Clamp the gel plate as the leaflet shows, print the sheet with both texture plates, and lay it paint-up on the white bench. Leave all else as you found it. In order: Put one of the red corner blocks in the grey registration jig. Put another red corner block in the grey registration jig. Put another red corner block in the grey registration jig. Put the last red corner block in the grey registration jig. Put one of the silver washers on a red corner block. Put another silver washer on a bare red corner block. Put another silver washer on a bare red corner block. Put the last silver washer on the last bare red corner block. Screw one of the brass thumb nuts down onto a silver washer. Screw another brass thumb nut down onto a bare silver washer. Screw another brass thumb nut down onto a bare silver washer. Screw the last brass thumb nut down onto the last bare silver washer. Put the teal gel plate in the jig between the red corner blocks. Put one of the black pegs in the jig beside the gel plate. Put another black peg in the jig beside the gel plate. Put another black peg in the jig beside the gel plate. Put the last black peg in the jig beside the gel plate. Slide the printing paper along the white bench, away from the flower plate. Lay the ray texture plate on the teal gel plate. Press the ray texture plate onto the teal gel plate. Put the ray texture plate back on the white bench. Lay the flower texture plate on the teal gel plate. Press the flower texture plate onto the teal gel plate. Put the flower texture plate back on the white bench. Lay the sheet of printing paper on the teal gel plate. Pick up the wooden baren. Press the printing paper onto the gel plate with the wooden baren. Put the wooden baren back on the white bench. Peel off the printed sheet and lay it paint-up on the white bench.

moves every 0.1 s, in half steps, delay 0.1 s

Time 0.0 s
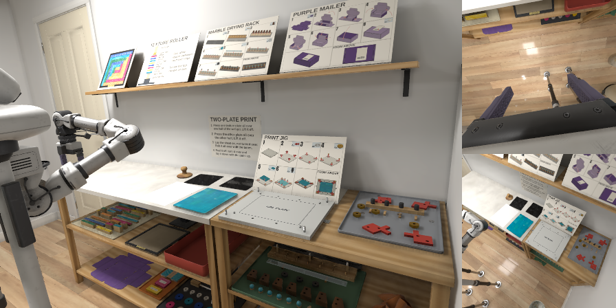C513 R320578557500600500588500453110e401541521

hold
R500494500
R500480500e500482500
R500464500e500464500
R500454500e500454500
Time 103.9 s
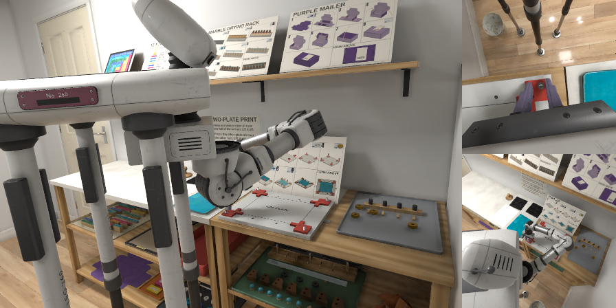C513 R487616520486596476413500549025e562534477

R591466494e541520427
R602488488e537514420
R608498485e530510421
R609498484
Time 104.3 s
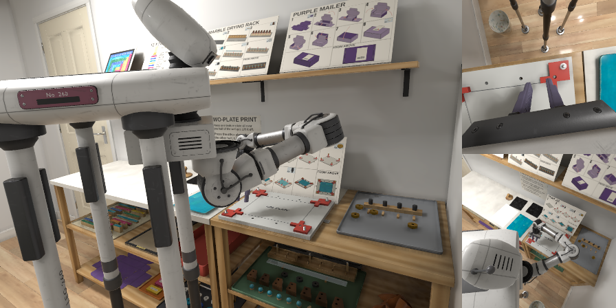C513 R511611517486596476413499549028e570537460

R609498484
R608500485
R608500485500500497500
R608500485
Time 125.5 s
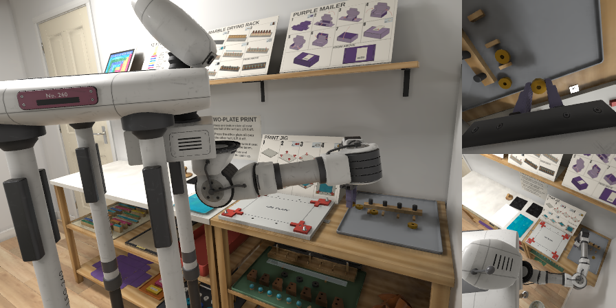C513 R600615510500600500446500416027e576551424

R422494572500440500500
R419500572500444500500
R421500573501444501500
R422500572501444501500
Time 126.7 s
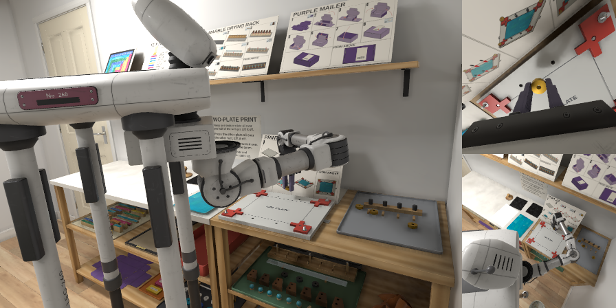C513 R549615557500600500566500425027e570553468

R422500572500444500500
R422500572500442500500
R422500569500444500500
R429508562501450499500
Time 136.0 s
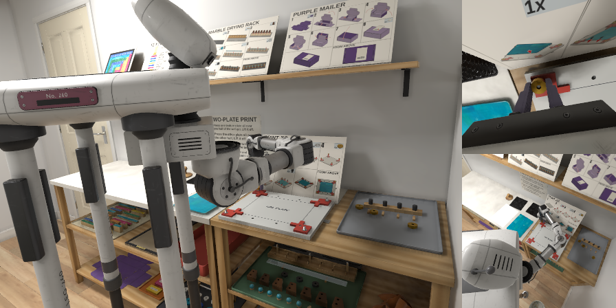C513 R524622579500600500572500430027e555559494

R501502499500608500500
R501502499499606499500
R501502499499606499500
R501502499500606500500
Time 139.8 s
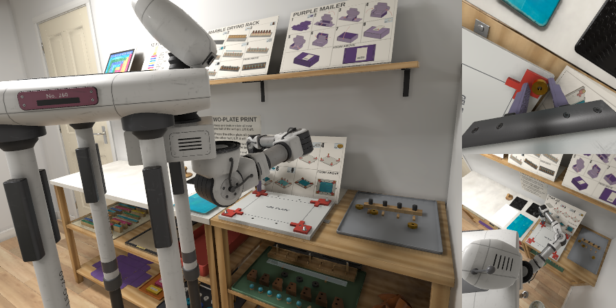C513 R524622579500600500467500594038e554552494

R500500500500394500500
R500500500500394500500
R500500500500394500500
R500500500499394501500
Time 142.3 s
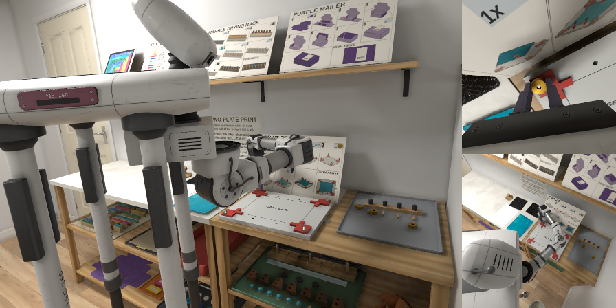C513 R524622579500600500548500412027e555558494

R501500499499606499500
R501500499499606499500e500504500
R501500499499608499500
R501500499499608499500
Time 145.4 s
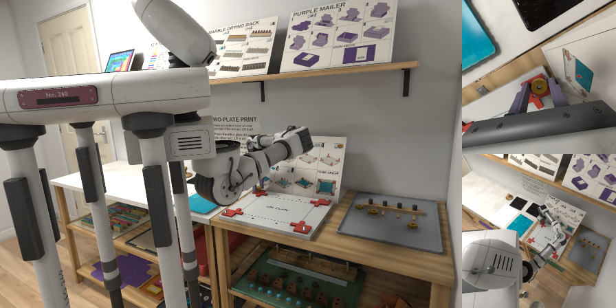C513 R524622579500600500573500568038e554550494

R500500500499394501500
R501500499500394500500
R500500500500394500500
R500500500500394500500
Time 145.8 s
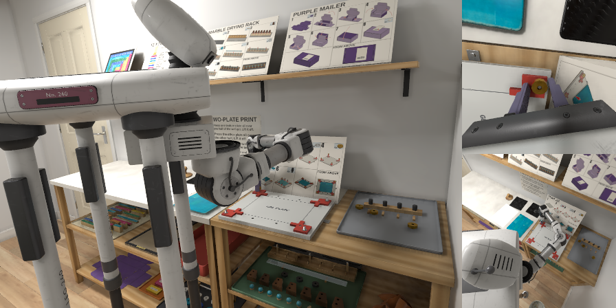C513 R524622579500600500496500600038e554552494

R500500500500394500500
R500500500500394500500
R500500500500394500500
R500500500500394500500
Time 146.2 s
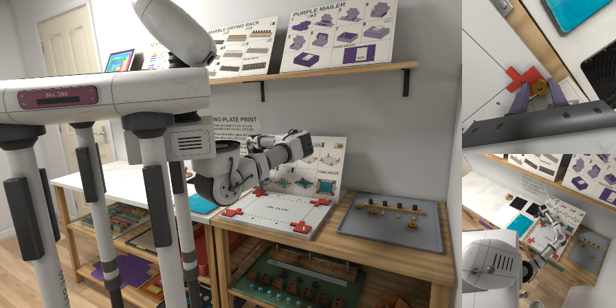C513 R524622579500600500427500568038e555554494

R500500500500394500500
R500500500500394500500
R500500500499394501500
R500500500499394501500
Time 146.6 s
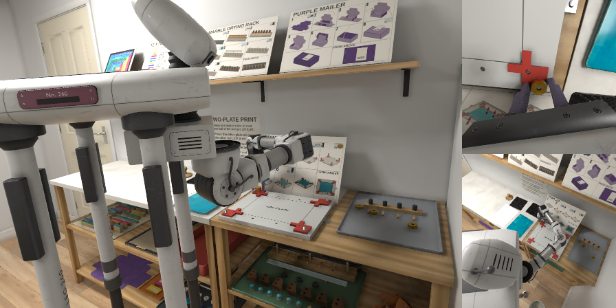C513 R524622579500600500400500496038e555555494

R500500500500394500500
R500500500501394501500
R500500500501394501500
R500500500500394500500
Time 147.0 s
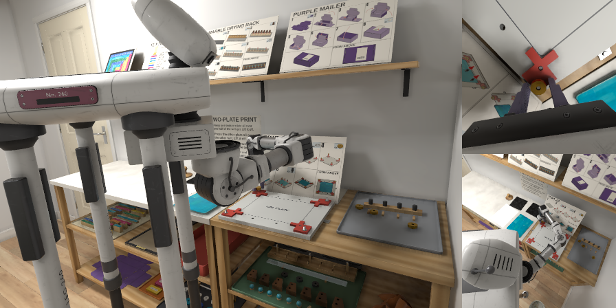C513 R524622579500600500425500434038e555556494

R500500500500394500500
R500500500500394500500
R501500499500394500500
R500500500500394500500
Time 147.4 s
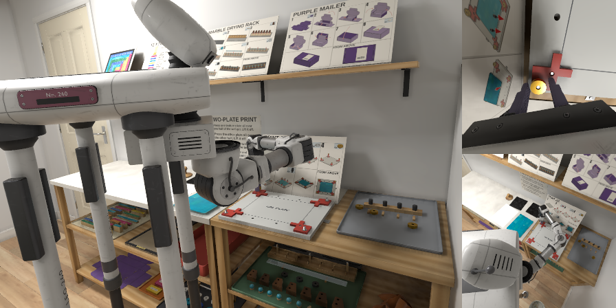C513 R524622579500600500494500400038e555557494

R500500500500394500500
R500500500500394500500
R500500500499394501500
R500500500499394501500
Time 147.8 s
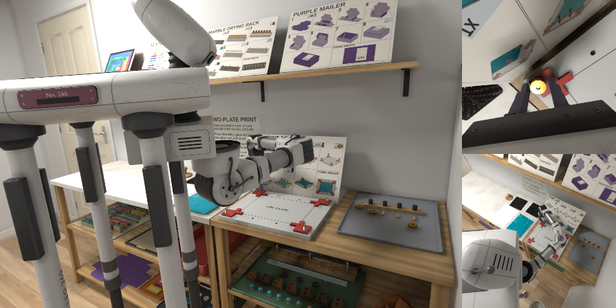C513 R524622579500600500573500432038e555558494

R500500500500394500500
R500500500500400500480
R500500500500436500500
hold
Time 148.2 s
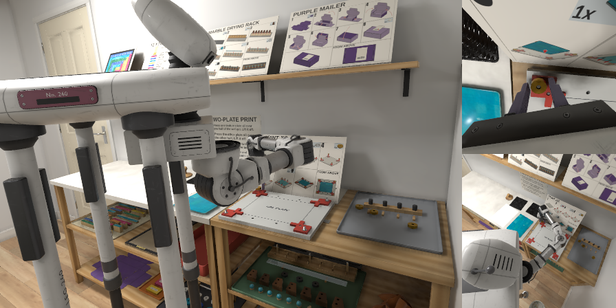C513 R524622579500600500600500491032e555559494

hold
hold
hold
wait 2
R500500500500544500500e500504500
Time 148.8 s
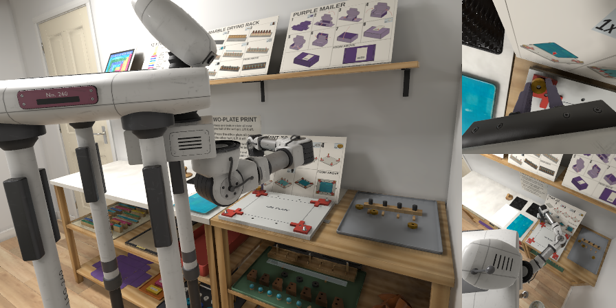C513 R524622579500600500600500493027e555559494

R500500500500588500500
R500500500500608500500
R500500500499608499500
R500500500499608499500
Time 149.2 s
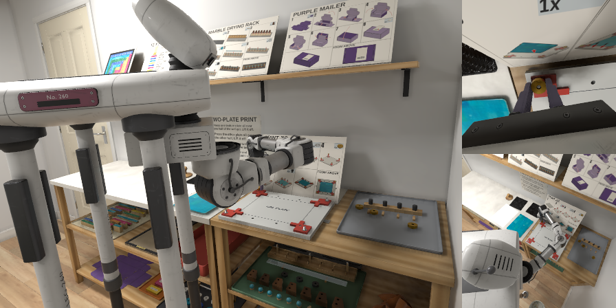C513 R524622579500600500570500429027e555559494

R501500499499608499500
R501500499499610499500
R501500499499610499500
R501500499499608499500
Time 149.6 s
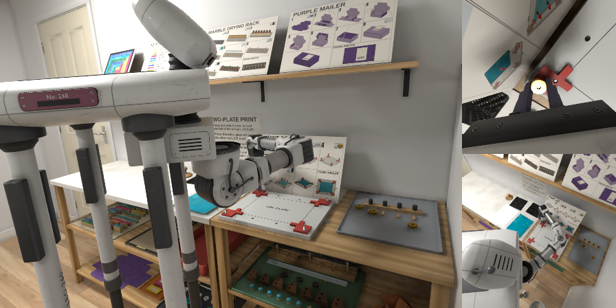C513 R524622579500600500508500400027e555557494

R503500497499608499500
R503500497499610499500
R502498496499610499500
R502498496499608499500e501502499
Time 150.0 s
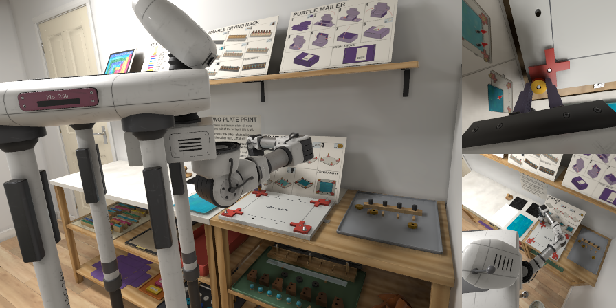C513 R524622579500600501426500432027e555556494

R502498496499608499500
R502498496499608499500
R500498494497608500500
R500498494497610500500
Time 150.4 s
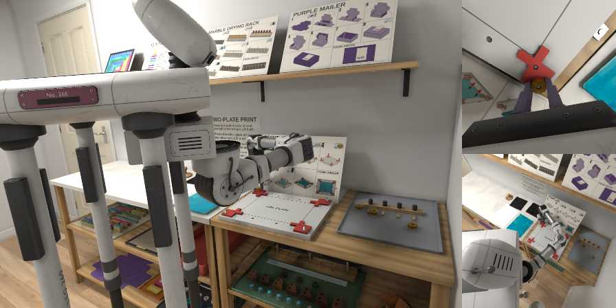C513 R524622580500600501400500495027e555556494

R500498494497610500500
R499498496497610500500
R499498496500610500500
R499498496500610500500
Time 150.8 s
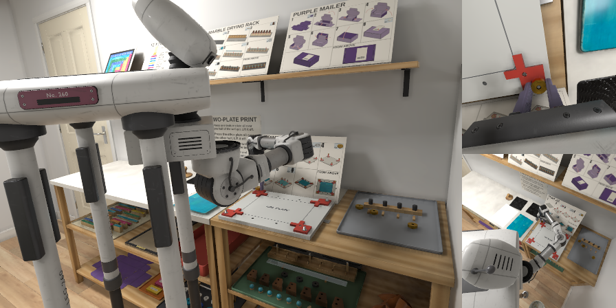C513 R524622579500600500434500575029e555554494

R501498499499612499500
R501500499499612499500
R501500499500610500500
R501500499500610500500
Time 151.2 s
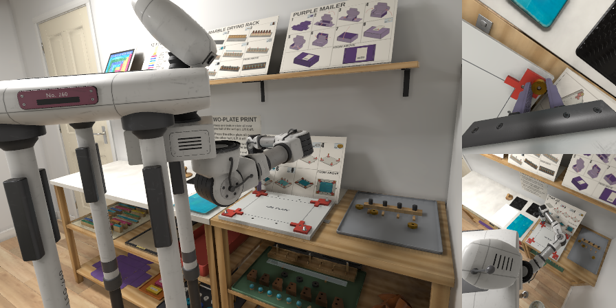C513 R524622579500600501498499600028e554552494

R503500497500604500500
R500500497500566500500
R500500497499526501500
hold
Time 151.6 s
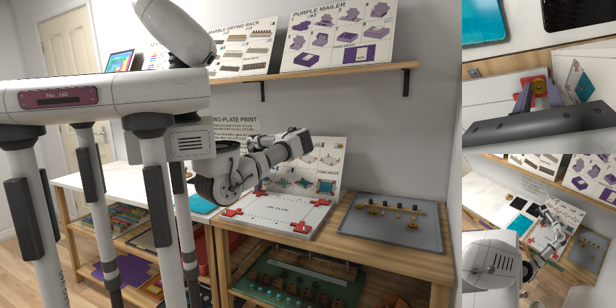C513 R524622579500600501555499584028e554551494

hold
R499500499499498499510
hold
hold
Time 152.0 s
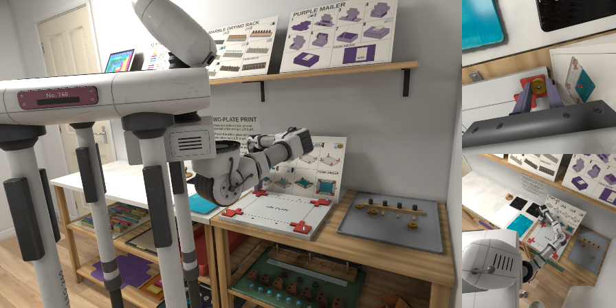C513 R524622579500600500556500583028e554551494

hold
hold
hold
R500482500
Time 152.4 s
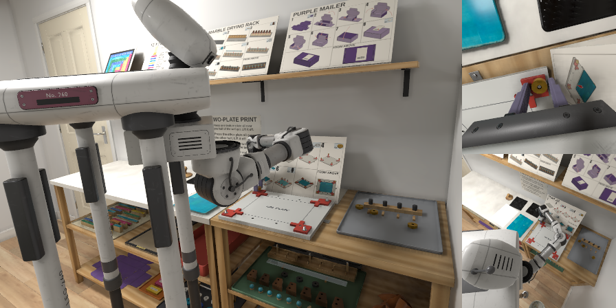C513 R524622579500600500555500584037e554551494

R503466497500496500506
R523464486500478500500
R546472473500458500500
R569484459500436500500
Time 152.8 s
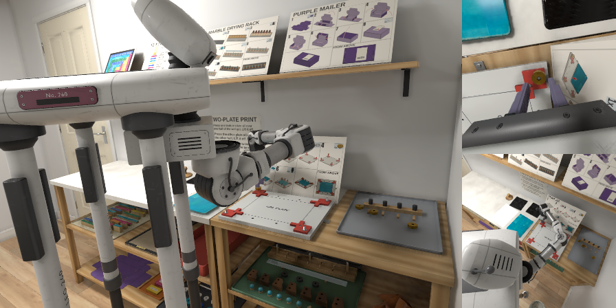C513 R529616576500600500541500591043e557547490

R580494451500418500500
R587500447500410503500
R589500445499410501500
R589500445500412500500
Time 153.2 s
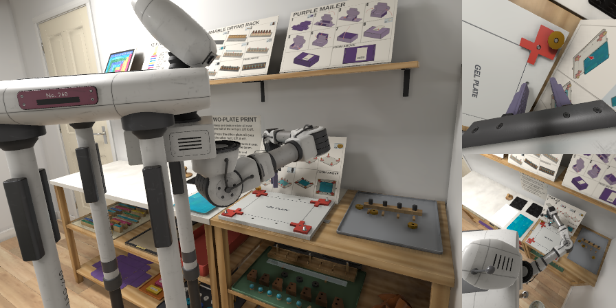C513 R550615564500600500472500596043e566549477

R589500445500410500500
R590500444500410500500
R589500445500410500500
R589500445500412500500
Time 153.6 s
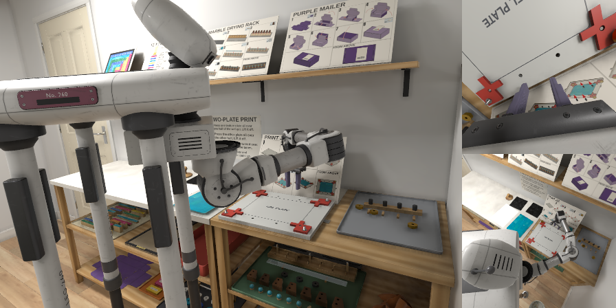C513 R566615553500600500424500565043e572550463

R589500445500412500500
R589500445500410500500
R589502445500410500500
R589502445500410500500
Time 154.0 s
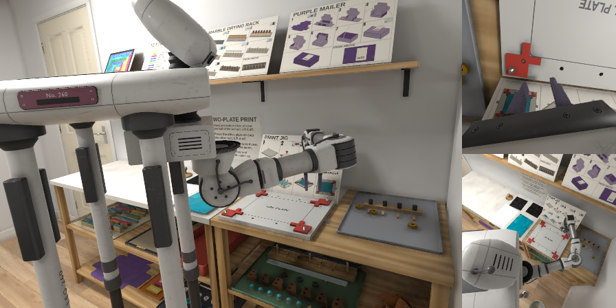C513 R586615542500600500400500505043e575553451

R589500445500410500500
R589500445500410500500
R589500445500410500500
R587502447500410500500
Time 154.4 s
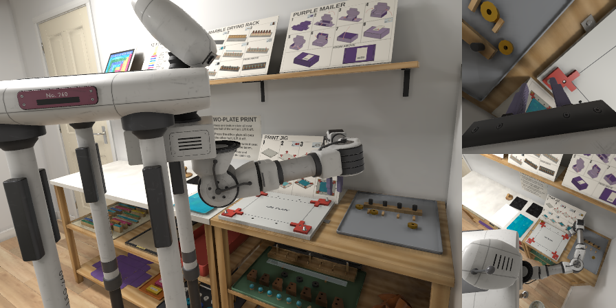C513 R607615528499600500423500436043e576555444

R582506450500412500500
R566516459500432500500
R549522470500454497500
R527516485500476497500
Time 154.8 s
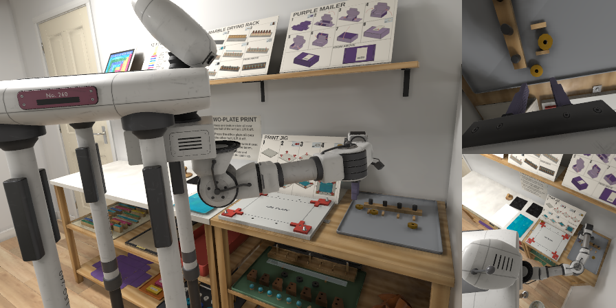C513 R619618521500600500457500410043e577557441

hold
hold
hold
hold
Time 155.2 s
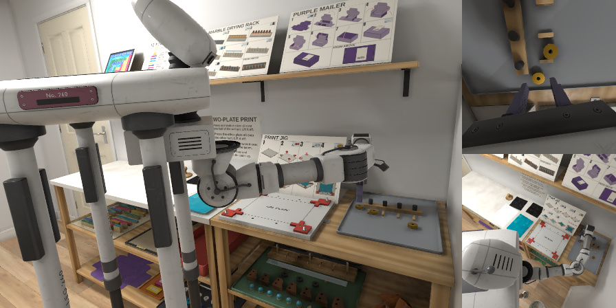C513 R620618520500600500460500409043e577558441

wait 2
R500524500
R501548501
R501552501
R501536501
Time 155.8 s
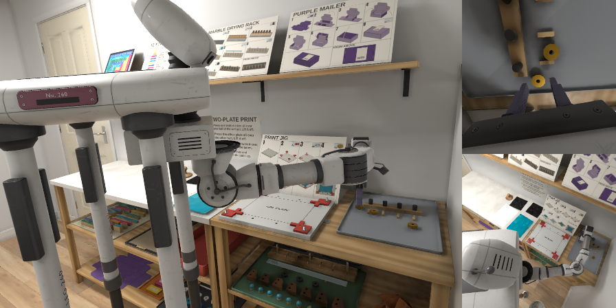C513 R621625521500600500460500409043e577561441

R500518500
R500506500
hold
R500500500500500500460
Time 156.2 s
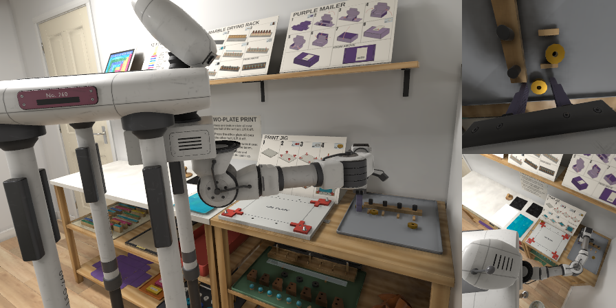C513 R621628521500600500460500409043e577563441

R500500500500500500460
R500500500500500500460
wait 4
R500500500500500500468
hold
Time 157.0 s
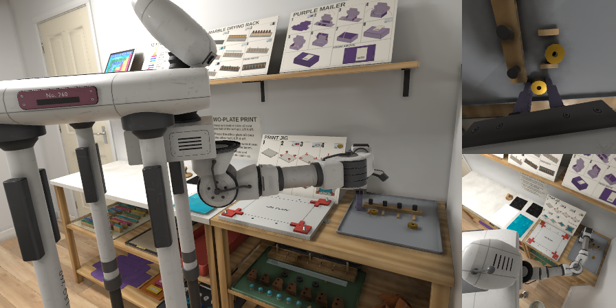C513 R621628521500600500460500409027e577563441

hold
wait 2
R489458500500494500500
R475420499500484500500
R456426498500452500500
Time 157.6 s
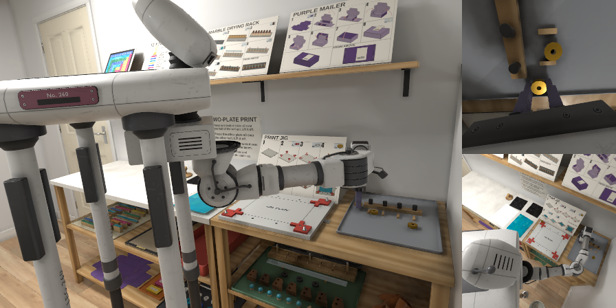C513 R618620521501600500465500406027e577558440

R439462500500418503500
R429488507500402503500
R427496517500400500500
R431498535500400500500
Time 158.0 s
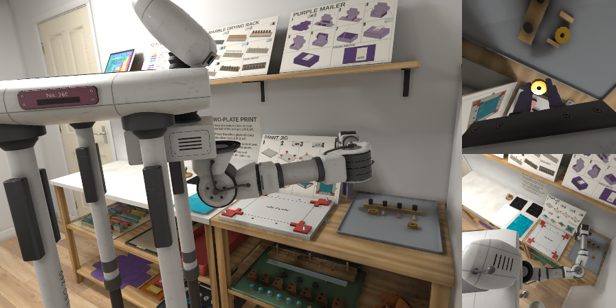C513 R602615523501600500538500408027e577555435

R439500550499402501500e499510534
R454510553499414501500
R466516546500434500500
R481512526501464501500
